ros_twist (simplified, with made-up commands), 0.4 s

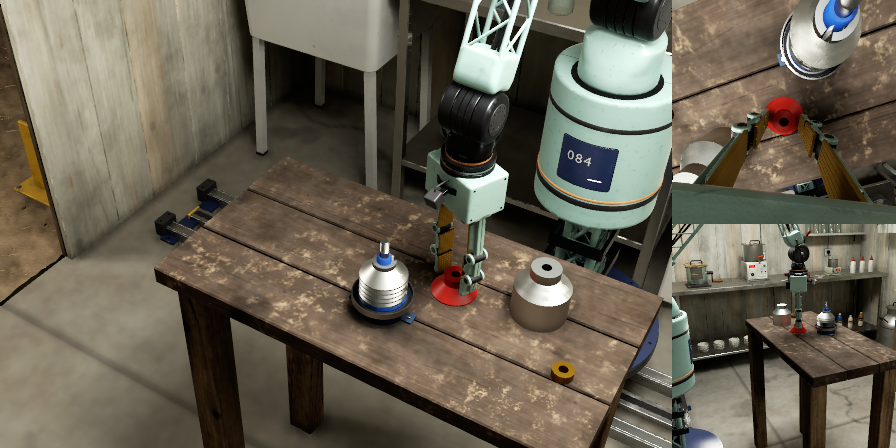R 681 -56 49, 0 0 -100, -44 -90 0, 60. Camera 1777 396 1124, -65 -42 -64, -54 84 0

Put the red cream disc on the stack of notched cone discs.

twist: {linear: {x: 0.000, y: 0.000, z: 0.001}, angular: {x: 0.00, y: 0.00, z: 0.00}}
gripper: {position: 0.033}
